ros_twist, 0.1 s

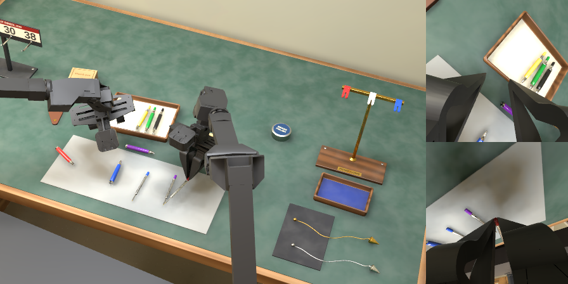R 450 -181 46, -42 6 -91, -19 -98 3, 5. L 514 69 48, 43 9 -90, 57 -80 20, 34. Camera -502 -581 1220, 66 24 -72, 40 -91 6

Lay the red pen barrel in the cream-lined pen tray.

right_twist: {linear: {x: -0.057, y: -0.016, z: 0.049}, angular: {x: -0.10, y: -0.06, z: -1.54}}
right_gripper: {position: 0.001}
left_twist: {linear: {x: -0.264, y: 0.116, z: 0.023}, angular: {x: 0.46, y: 0.21, z: 1.24}}
left_gripper: {position: 0.034}
